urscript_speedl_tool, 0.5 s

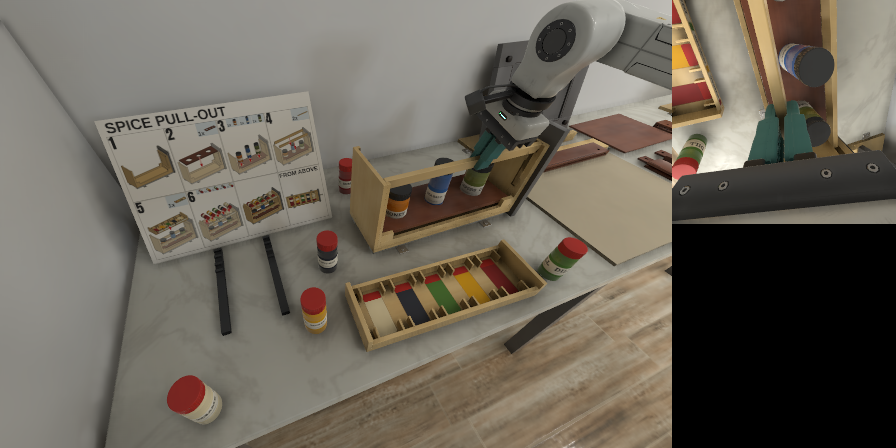R 288 304 472, -8 97 22, -34 -24 91, 9. Base. Head -20 46. Camera 502, 0 72 69, 100 0 0

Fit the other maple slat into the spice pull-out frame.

speedl(in_tool([0.000, 0.002, 0.017, 0.45, 0.00, 0.00]), a=5)
rq_move(255)
set_base([0.000, 0.000, 0.000])
set_head([0.00, 0.00])
